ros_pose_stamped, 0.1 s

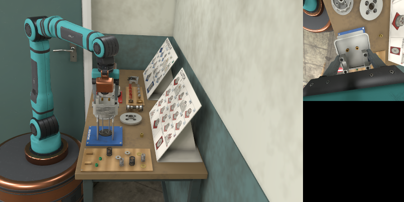R 380 -489 195, 0 2 -100, 99 -14 0, 79. Camera 265 -1710 776, 23 87 -44, 97 -22 7
pose: {position: {x: 0.3796, y: -0.4890, z: 0.1951}, orientation: {x: -0.753, y: -0.658, z: -0.007, w: 0.009}}
gripper: {position: 0.0789}

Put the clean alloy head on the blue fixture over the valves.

pose: {position: {x: 0.3796, y: -0.4986, z: 0.1895}, orientation: {x: -0.752, y: -0.656, z: -0.049, w: 0.040}}
gripper: {position: 0.0688}
